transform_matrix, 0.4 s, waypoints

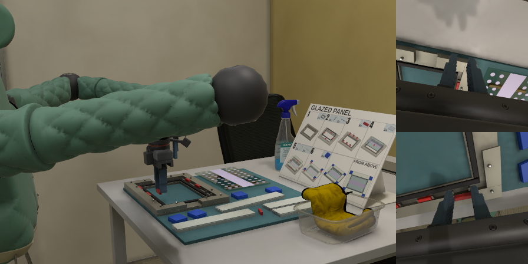R 531 59 72, 1 0 -100, 11 -99 0, 29. L 644 353 94, 0 0 -100, 99 13 0, 18. Camera 234 -1225 476, 31 94 -18, 95 -32 -3
right matrix: 0.994 0.109 0.009 0.531 0.109 -0.994 -0.001 0.059 0.009 0.002 -1.000 0.072; gripper: 0.029
left matrix: -0.134 0.991 0.002 0.644 0.991 0.134 0.001 0.353 0.000 0.002 -1.000 0.094; gripper: 0.018

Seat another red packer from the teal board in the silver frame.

right matrix: 0.994 0.112 0.004 0.527 0.112 -0.994 0.001 0.061 0.004 -0.001 -1.000 0.054; gripper: 0.023
left matrix: -0.134 0.991 0.002 0.644 0.991 0.134 0.001 0.353 0.001 0.002 -1.000 0.093
